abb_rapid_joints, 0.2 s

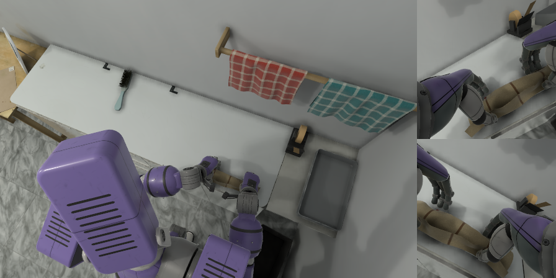R joints 6 15 -9 123 9 -71 20, 380 -154 818, -2 14 -99, 100 -1 -2, 34, tips 16 17 125, 21 66 126, 4 66 125, -12 64 121. L joints 37 21 -59 115 1 -85 65, 375 -16 828, -8 -13 -99, -100 1 7, 53, tips 15 -12 125, 21 -81 125, 4 -80 125, -13 -80 122. Torso joints 484. Base. Camera 145 -190 1965, 30 21 -93, 39 -92 -8
T_ROB_R: MoveAbsJ [6.1,15.5,-9.4,123.0,9.2,-70.6,20.4], vmax, fine, tool0;
T_ROB_R: g_MoveTo 34.4;
T_ROB_R: Set_thumb [15.9,16.5,124.8];
T_ROB_R: Set_index [20.7,65.9,125.6];
T_ROB_R: Set_middle [4.2,66.0,125.0];
T_ROB_R: Set_ring [-12.2,64.0,121.4];
T_ROB_L: MoveAbsJ [37.5,20.5,-58.8,115.1,1.1,-84.6,64.8], vmax, fine, tool0;
T_ROB_L: g_MoveTo 53.3;
T_ROB_L: Set_thumb [15.0,-12.3,124.5];
T_ROB_L: Set_index [21.0,-80.9,125.3];
T_ROB_L: Set_middle [3.9,-80.3,125.2];
T_ROB_L: Set_ring [-12.6,-80.1,121.8];
Set_torso [484.3];
Set_base [0.0,0.0,0.0];

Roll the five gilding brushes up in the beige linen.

T_ROB_R: MoveAbsJ [5.9,15.4,-9.5,122.7,9.0,-70.2,20.4], vmax, fine, tool0;
T_ROB_R: g_MoveTo 19.1;
T_ROB_R: Set_thumb [16.3,31.8,122.5];
T_ROB_R: Set_index [20.6,59.0,123.6];
T_ROB_R: Set_middle [4.3,61.7,123.9];
T_ROB_R: Set_ring [-12.8,63.2,121.4];
T_ROB_L: MoveAbsJ [38.2,20.0,-58.1,115.6,3.1,-86.7,64.1], vmax, fine, tool0;
T_ROB_L: g_MoveTo 52.6;
T_ROB_L: Set_thumb [15.0,-12.7,124.3];
T_ROB_L: Set_index [21.0,-81.0,125.4];
T_ROB_L: Set_middle [4.0,-79.8,125.3];
